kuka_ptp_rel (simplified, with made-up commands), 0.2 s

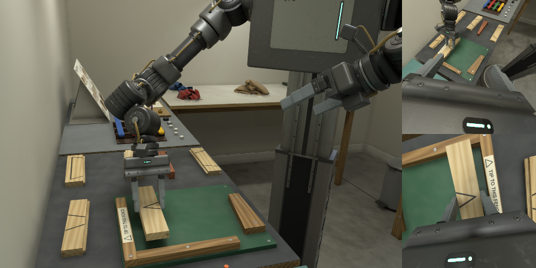R joints 33 33 -35 86 -70 -36 -122, 559 -243 922, 30 30 -90, 71 -70 0, 49. L joints 75 41 -72 106 -57 25 -137, 479 80 1205, -18 -80 -58, -90 37 -22, 110. Torso joints 923. Base. Camera 1166 205 1361, -84 -43 -32, -47 88 4

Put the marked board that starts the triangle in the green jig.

R: PTP_REL {A1 -0.30, A2 -0.16, A3 -0.22, A4 -0.87, A5 1.17, A6 0.16, A7 -1.26}
R: GRIP(39.7)
L: PTP_REL {A1 0.02, A2 -0.07, A3 0.01, A4 0.08, A5 0.00, A6 -0.10, A7 0.12}
